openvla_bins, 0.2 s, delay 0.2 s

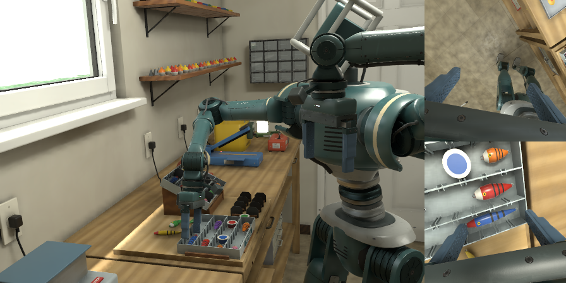R -63 270 1296, -3 100 -4, -28 -5 -96, 95. L 225 33 848, 5 97 22, -39 -18 90, 110. Base. Camera 603, -5 -97 -22

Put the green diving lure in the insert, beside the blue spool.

121 99 134 135 136 131 220 128 128 128 128 128 128 255 128 128 128
